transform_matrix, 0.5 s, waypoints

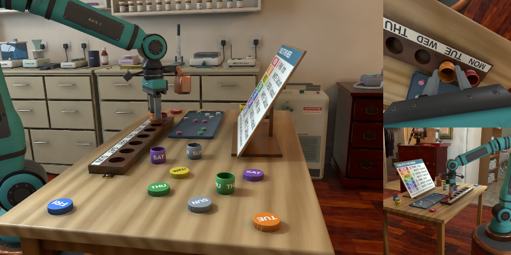R 480 126 820, 0 0 -100, -34 94 0, 37. Camera 489 -1068 1091, 9 96 -26, 99 -10 -3
matrix: -0.940 -0.341 -0.002 0.480 -0.341 0.940 -0.001 0.126 0.002 0.000 -1.000 0.820; gripper: 0.037

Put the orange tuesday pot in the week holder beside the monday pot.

matrix: -0.940 -0.341 0.000 0.480 -0.341 0.940 -0.001 0.126 0.001 -0.001 -1.000 0.801; gripper: 0.027
